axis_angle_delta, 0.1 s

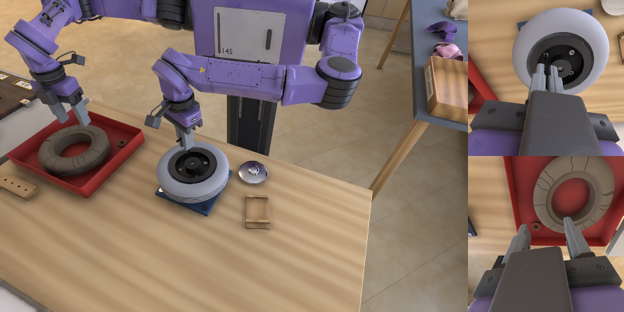R 430 -420 171, 0 0 -100, 0 -100 0, 56. L 421 -104 143, 0 0 -100, 52 85 0, 8. Base. Camera 888 120 637, -67 -13 -73, -21 98 2

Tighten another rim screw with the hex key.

right position: 0.0 0.0 0.0
left position: -0.3 -0.2 0.0; rotation: 0.00 0.00 -1.00 32.3; gripper: 0.0
base: 0.0 0.0 0.0
